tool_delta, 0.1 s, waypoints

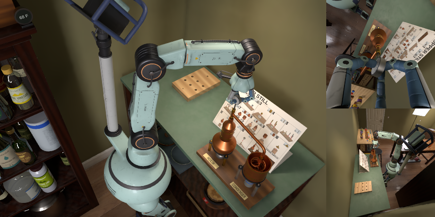R 312 858 795, 4 100 2, 81 -4 59, 8, tips 0 -18 132, 6 6 131, -8 6 131. Base. Camera 2157, 0 75 66, 100 0 0

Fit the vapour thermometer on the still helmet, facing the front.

R500500505500500500492t500506497i495495495m504496496 B500499500
